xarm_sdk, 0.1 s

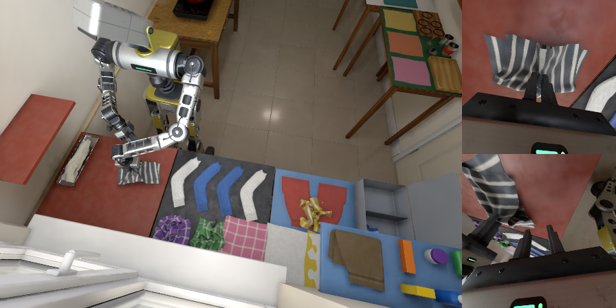R 326 -77 875, 28 50 -82, -87 -23 -43, 31. L 463 -29 849, 0 1 -100, -23 97 1, 10. Base. Camera 781 557 1980, -43 -9 -90, -24 97 2
right.set_servo_cartesian([326.4, -77.3, 874.6, -152.2, 21.7, -64.5])
right.set_gripper_position(239)
left.set_servo_cartesian([463.5, -28.8, 848.8, 179.6, 0.0, -166.9])
left.set_gripper_position(74)
base.move(0.0, 0.0, 0.0)

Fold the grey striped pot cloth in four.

right.set_servo_cartesian([326.3, -77.4, 874.5, -152.2, 21.7, -64.5])
left.set_servo_cartesian([463.6, -29.0, 850.9, 179.5, -0.1, -166.9])
left.set_gripper_position(35)
